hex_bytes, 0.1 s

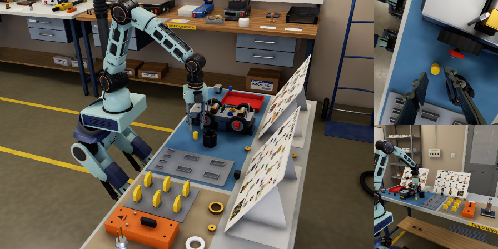R 17 776 1294, -1 100 0, 97 1 25, 38. Base. Camera 848, -1 51 86, 100 3 0

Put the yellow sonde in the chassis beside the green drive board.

804805846800800800B98800800800
